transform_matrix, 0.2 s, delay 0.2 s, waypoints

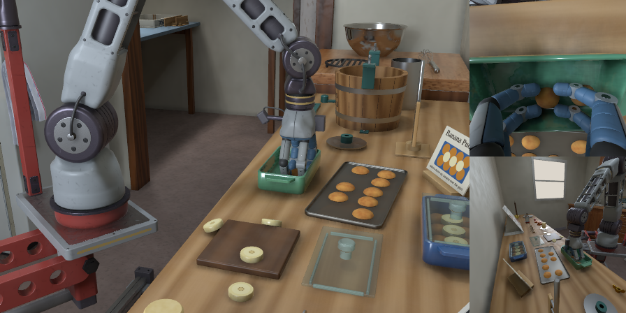R 666 -304 6, 1 -1 -100, 84 54 0, 18, tips 18 -18 130, 18 16 130, -18 17 130, -18 -17 131. Base. Camera -67 -1044 422, 57 75 -34, 79 -61 -1
matrix: -0.542 0.840 0.008 0.666 0.840 0.542 -0.005 -0.304 -0.009 0.004 -1.000 0.006; gripper: 0.018; thumb: 0.018 -0.018 0.130; index: 0.018 0.016 0.130; middle: -0.018 0.017 0.130; ring: -0.018 -0.017 0.131
base: 0.000 0.000 0.000

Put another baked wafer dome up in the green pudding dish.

matrix: -0.542 0.840 0.007 0.645 0.840 0.542 -0.006 -0.318 -0.009 0.003 -1.000 0.004; gripper: 0.015; thumb: 0.018 -0.018 0.129; index: 0.018 0.014 0.129; middle: -0.018 0.015 0.129; ring: -0.018 -0.014 0.129
